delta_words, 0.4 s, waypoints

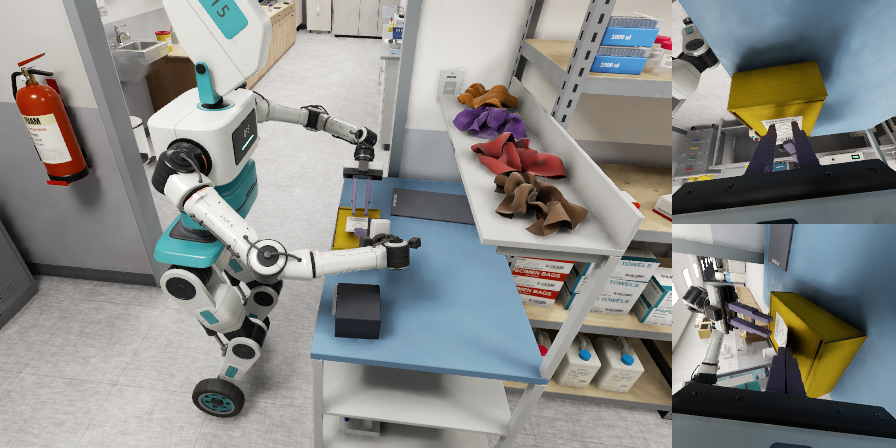R 86 706 944, -28 40 87, -4 90 -43, 0. L 94 704 1051, -7 64 -76, 100 1 -9, 28. Base. Camera 1621, 1 58 81, 100 -2 0

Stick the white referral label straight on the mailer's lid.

R right 0 open 1 L down 6 B500500500
